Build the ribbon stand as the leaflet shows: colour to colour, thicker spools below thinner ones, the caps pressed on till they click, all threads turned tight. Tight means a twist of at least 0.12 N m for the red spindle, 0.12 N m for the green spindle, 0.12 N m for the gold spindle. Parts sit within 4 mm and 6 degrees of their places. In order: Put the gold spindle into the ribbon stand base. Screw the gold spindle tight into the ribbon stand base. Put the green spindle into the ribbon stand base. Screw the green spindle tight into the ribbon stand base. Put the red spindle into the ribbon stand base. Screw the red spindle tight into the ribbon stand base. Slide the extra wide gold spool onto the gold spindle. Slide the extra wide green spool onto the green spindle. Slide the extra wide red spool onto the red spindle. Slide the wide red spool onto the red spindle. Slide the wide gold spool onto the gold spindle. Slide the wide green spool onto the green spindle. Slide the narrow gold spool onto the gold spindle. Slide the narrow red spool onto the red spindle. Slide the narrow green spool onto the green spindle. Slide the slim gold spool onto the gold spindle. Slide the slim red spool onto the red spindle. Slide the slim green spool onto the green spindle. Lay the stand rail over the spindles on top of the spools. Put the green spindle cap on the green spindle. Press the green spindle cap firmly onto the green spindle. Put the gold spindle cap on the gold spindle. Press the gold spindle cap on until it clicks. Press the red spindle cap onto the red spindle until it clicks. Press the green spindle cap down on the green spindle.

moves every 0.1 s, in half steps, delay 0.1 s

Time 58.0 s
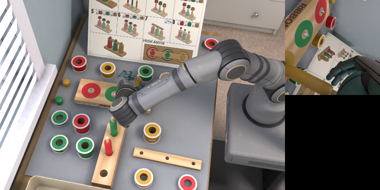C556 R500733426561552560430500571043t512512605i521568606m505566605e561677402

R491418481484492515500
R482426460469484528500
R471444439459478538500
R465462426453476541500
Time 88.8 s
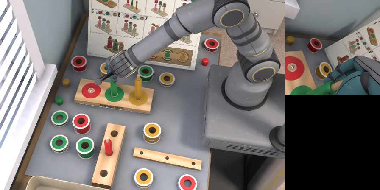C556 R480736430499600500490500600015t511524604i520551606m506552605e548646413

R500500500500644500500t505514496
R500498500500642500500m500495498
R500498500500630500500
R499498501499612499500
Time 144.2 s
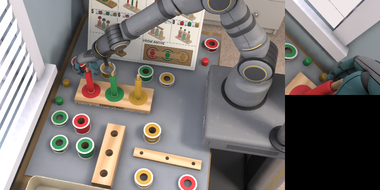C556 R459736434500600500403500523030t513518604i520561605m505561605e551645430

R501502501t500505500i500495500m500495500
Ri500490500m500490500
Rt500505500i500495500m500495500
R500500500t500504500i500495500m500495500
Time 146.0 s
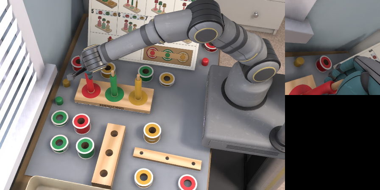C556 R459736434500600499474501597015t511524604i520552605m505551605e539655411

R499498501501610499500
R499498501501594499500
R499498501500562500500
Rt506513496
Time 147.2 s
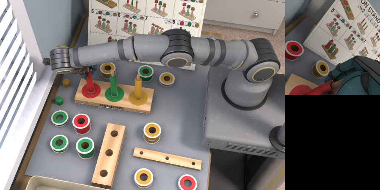C556 R459736434501600500550500587018t511523604i520553605m505553605e526678412

R500498503499446501500t501498500i500503500m500502500
R501498501500416500500t501495500i500506500m500507500
R503498500500396500500t501495500e564388496
R503498500500384500500i500504500m500505500
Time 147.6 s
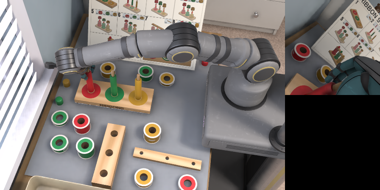C556 R459736434500600500520500598025t512520604i520557605m505558605e533664409

R503500500499380501500t501499500
R503500500499380501500
R501500499499380501500
R501500499499380501500
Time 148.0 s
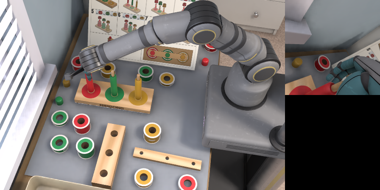C556 R459736434500600500462501592030t513518604i520560605m505561605e541653412

R501500499499382501500
R501500501499392501500
R500498503499408501500
R498496504499438501500
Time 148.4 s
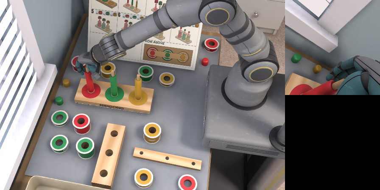C556 R459736433501600500412501548030t513518604i520560605m505561605e548646421

hold
hold
hold
hold
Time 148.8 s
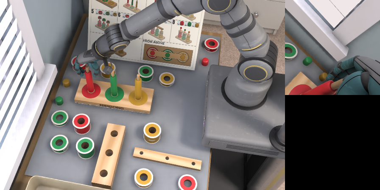C556 R459736434501600500403501523030t513518604i520560605m505561605e550645429

hold
R499500501500500500500t500506500i500495500m500495500
R500502500501500501500t500510500
Rt500505500m500495500
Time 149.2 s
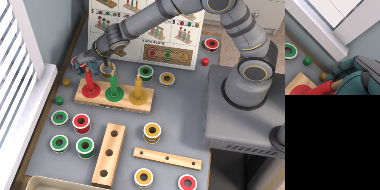C556 R459736434501600500403501523026t513520604i520558605m505559605e550645429

Rt500504500i500495500m500495500
Rt500498500i500495500m500495500
Rt500501500i499500500m500499500
Rt501506498i499499499m500499498
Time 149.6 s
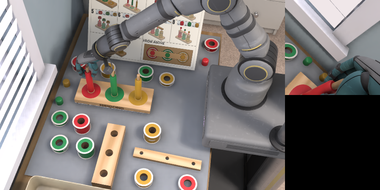C556 R459736434500600500403500523018t513523605i520554605m505553605e550645429

R500500500500504500500t501512497i499497499m500497498
R500500500500526500500t501514496i499495498m500495498
R499500501500554500500t501512497
R499498501500584500500t501512496i499494498m500495498e481510423
R499498501500604500500
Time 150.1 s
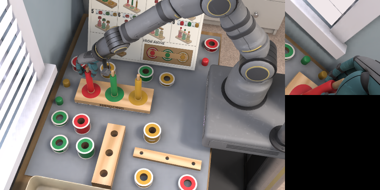C556 R459737433501600500408501539015t512525604i520553605m506553605e549646421

R499498501501616501500
R499498501501620501500t502512497
R499498501501622501500
R500498503503622500500
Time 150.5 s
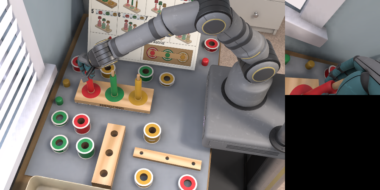C556 R459736434500600499450501587015t511525604i520553605m506553604e542652411

R500498503501622499500
R500498503501618499500t504514496i500496499
R501498501500610500500
R500498503500594500500
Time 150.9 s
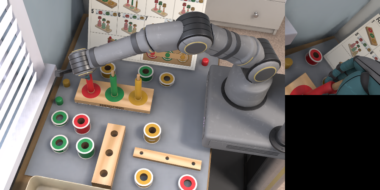C556 R459736434499600500516500599015t511525604i520552605m506553604e531667409

R501498501500562500500
R500498503499534499500
hold
hold
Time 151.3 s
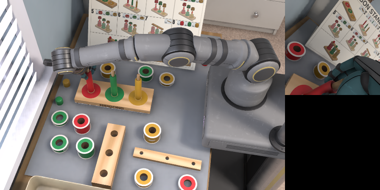C556 R459736433499600500549500587015t511526604i520553605m506553605e526678411

R500498503500500500500
hold
Rt505512496m499494498
hold
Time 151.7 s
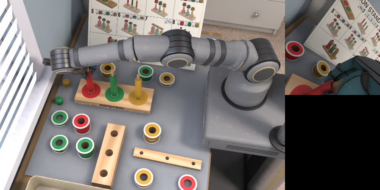C556 R459736433500600500550500587015t511526604i520553605m506553605e526678411

R501498504t502506498i499498499m500497499
R501498504499500499500t499500500i500499500m501500500
Rt499499500i500501500m501501500
R501498504t499499500i500502500m500502500
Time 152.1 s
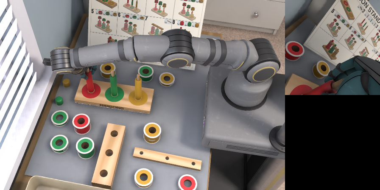C556 R459736433500600500550500587017t512524604i520553605m506554605e526678411

R501498504499486499500t500499500i500503500m500503500
R500498503500460500500t500498500i500503500m500503500
R501498501500430500500t501495500i500505500m500505500
R501498501499404501500t501494500
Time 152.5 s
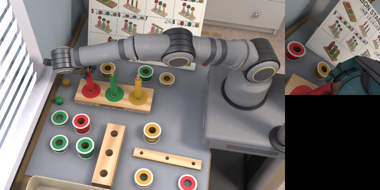C556 R459736434500600500539500592023t511522604i520556605m506557605e529671409

R503498500499390501500t501496500
R503498500499382501500t501499500e569400513
R503500500500380500500i500501500
R501500499500380500500
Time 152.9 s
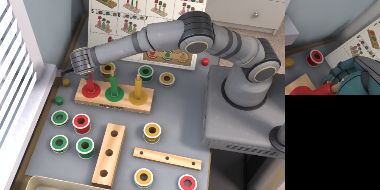C556 R459736434500600500478501598030t512518604i520560605m506560605e540654410

R501500499499380501500
R501500499499380501500
R503500500499386501500
R501500501499398501500
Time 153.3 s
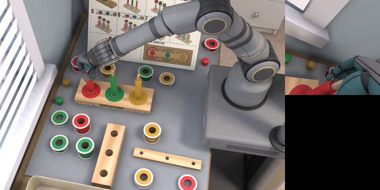C556 R459736434501600500421501561030t513518604i520560605m506560605e548646418

R500496503499422501500
R497496503499454501500
hold
hold
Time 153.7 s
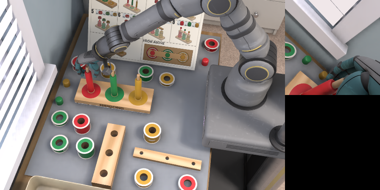C556 R460736434501600500403501523030t513518604i520560605m506560605e550645428

hold
R500500503
Rt500503500i500498500m500498500
Rt500505500i500493500m500496500
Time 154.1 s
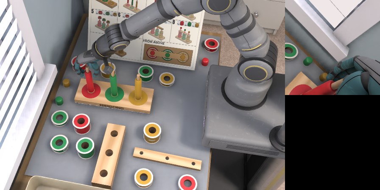C556 R459736434501600500403501522029t513518604i520560605m506560605e550645429

R500502503499500501500t500505500i500491500
R499500501t500505500i500496500m500496500
Rt500504500i500496500m500496500
Rt500499500i499501500m500496500
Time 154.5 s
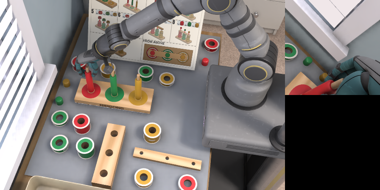C556 R459736434500600499402500522019t513523605i521554605m506555605e550645429

Rt500501500i499500500m499500500
Rt501506498i499498499m500499499
R500500500500506500500t501511497i499495499m500497499
R501502501500528500500m500497499
R500500500500554500500
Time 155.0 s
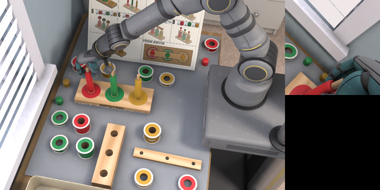C556 R459736434500600499403500524017t512524604i520554605m506553604e550645427

R499500501500584500500e479510416
R499498501501604499500t502509498i499494499m500497499
R497498503503616500500t503511497i499494498
R499498501503620500500t503512497i499493498m500496498
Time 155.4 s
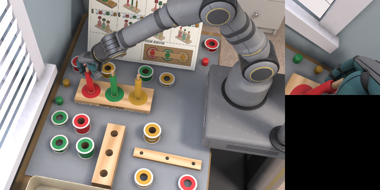C556 R459736434500600498424502565016t511525604i520553605m505553604e546648414

R499498501503622500500i499494498
R499498501503622500500t503513496
R500498503501622499500
R500498503501620499500
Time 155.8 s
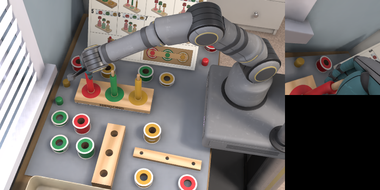C556 R459736434499600499483501598016t511524604i520552605m505552604e537659408

R500500503500610500500
R500500503500594500500t505513496
R500498503500562500500
R500498503499534499500
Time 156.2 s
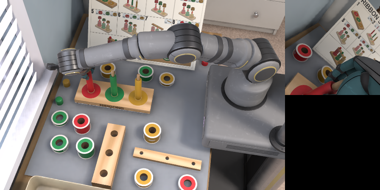C556 R459736434499600500537500593015t510525604i519552605m505553604e529672408

hold
hold
Rt506512497
R501498504500500500500
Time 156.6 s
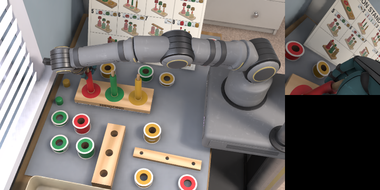C556 R459736433500600500550500587015t511525604i520552605m505553604e526678410

hold
hold
hold
R500500503t502506498i500497499m500498499
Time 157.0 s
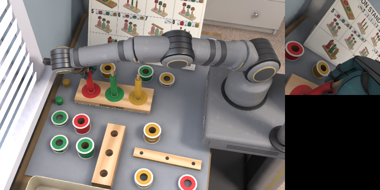C556 R459736434500600500550500587017t512524604i520553605m505553604e526678410

Rt499500500i500499500m500501500
Rt500499500i500501500
R500498503499494499500t500499500i500502500m500502500
R500498503499472499500t501498500i500503500m500502500
R500498503500444500500t501498500i500503500m500503500
R501500501500416500500t501495500i500506500m500505500
R503498500500396500500t500496500m500504501
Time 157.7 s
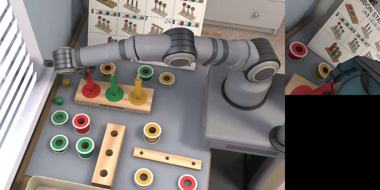C556 R459736434500600500533500594022t512521604i520556605m505556604e530669408

R503498500500386500500m500503501e569396504
R503498500499382501500t500499500m500502501
R503500500499380501500
R501500499499380501500
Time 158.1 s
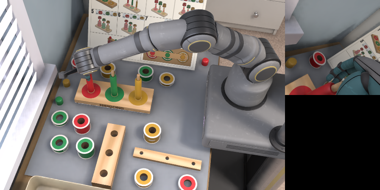C556 R459736434500600500470500595030t512518604i520560605m505560605e541653409

R501500499499380501500
R503500500499382501500
R501500501499392501500
R500498503499408501500
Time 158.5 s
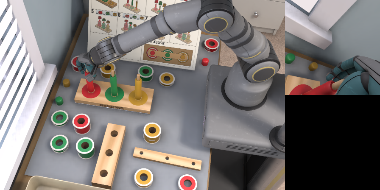C556 R459737434501600499421501561030t512518604i520560605m505560605e547647416

R497496503500438503500
hold
hold
hold
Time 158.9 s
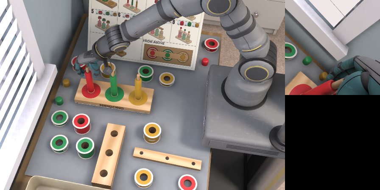C556 R459736434500600500403500522030t512518604i520560605m505560605e550645428

R500500503
hold
R500500503t500505500i500495500m500495500
Ri500491500
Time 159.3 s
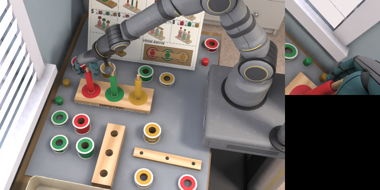C556 R459736434500600500402500522030t512518604i520560605m505560605e550645428

R500502503499500499500i500496500m500495500
Rt500504500i500495500m500495500
Rt500504500i500499500m500495500
R500498500i500499500
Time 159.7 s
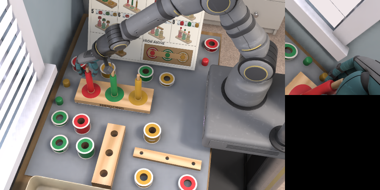C556 R459737434500600499403501522019t512523604i520554605m505554605e550645429

Ri500498499m500499499
Rt501507498i499495499m500497498
R500500500500514500500t501508498
R500500500500540500500i499495499
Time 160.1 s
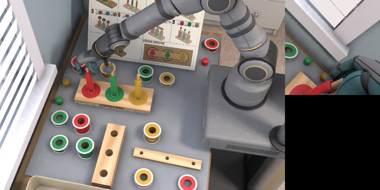C556 R459737434501600499403501524016t513524604i520554606m506552605e550645428

R500500500500570500500t501509498i499493499m500495499
R499498501500596500500t502510497i499493498e477516410
R499498501503612500500t503511497i499493498m499494498
R499498501503620500500t503512496i499493497
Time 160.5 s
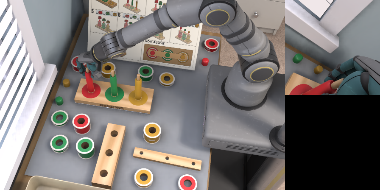C556 R459737434501600498424502565015t511524604i520552606m506551605e547647415

R499498501503622500500t503514496
R499498501503622500500
R499498501503622500500t504514496
R499498501501622499500
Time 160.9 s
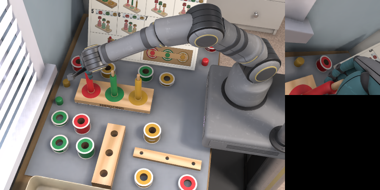C556 R459737434500600499474501597015t510524604i520551605m505550605e541654408

R499498501501614499500
R499498501501604499500
R499498501501578499500
R500498503500548500500t507514496
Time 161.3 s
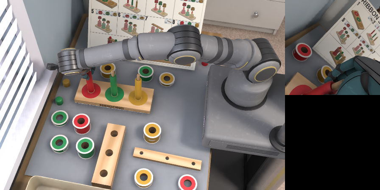C556 R459737434500600500541500591015t510525604i520552605m505551605e528674408

R500498503
hold
hold
hold
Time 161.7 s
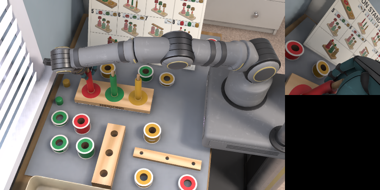C556 R460737433500600500550500587015t511525604i520552605m505551605e526678410

Rt503507498i499496499m500498499
R498500504t499500500i500499500m500499500
R497498506t500499500i500501500m500501500
R497498506500496500500t500498500i500502500m500502500
R497498503500472500500t501498500i500503500m500503500
R498498504500444500500t501498500i500503500m500503500
R501498501500416500500t502495500i500505500m500507500e550398481
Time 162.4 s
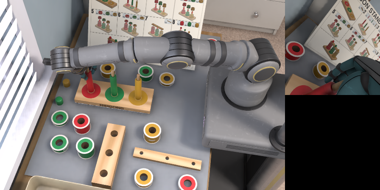C556 R459737434500600500543500590021t510522604i520555605m505554605e528674408

R501498501500396500500t502496500i500505500
R501498499500386500500m501505500
R501498499499380501500
R504500499499380501500t501500500
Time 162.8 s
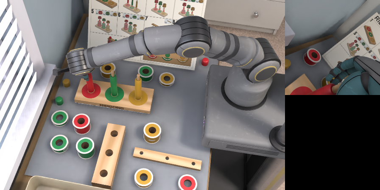C556 R459736434500600500487500599030t512518604i520560605m505561605e538657407

R503500500499380501500
R503500500500380500500
R500500500497382500500
R501500501497392500500
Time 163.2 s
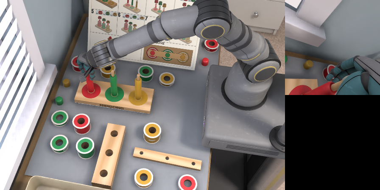C556 R459736434501600500432501574031t513518604i520560605m506561605e545649412

R500498503499408501500
R498496504500438503500
R497496503
hold
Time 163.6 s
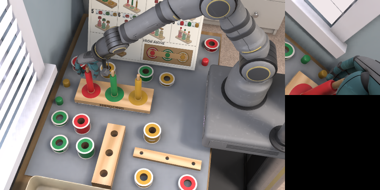C556 R459737434501600500403501525031t513518604i520560605m506561605e550645427

hold
hold
hold
R501500501t500505500i500495500m500494500
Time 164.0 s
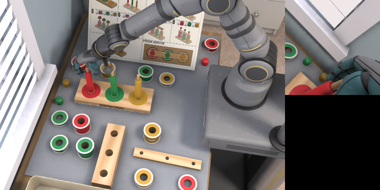C556 R459736434500600500403500522031t513518604i520560605m506561605e550645428

R503500500499500501500t500510500i500490500m500490500
Rt500504500i499498500m500498500
R500500500t499500500i500499500m500499500
Rt500499500i500499500m500499500
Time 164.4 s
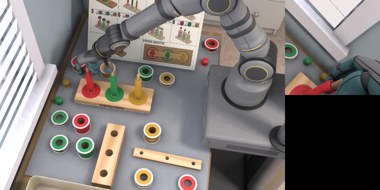C556 R459736434500600499403500522021t513523604i520556605m506556605e550645428

Rt500505499i500495499m500495499
Rt501511498i499493499m500493498
R501500501500504500500t501514496i499493498m499493497
R501500501499528499500
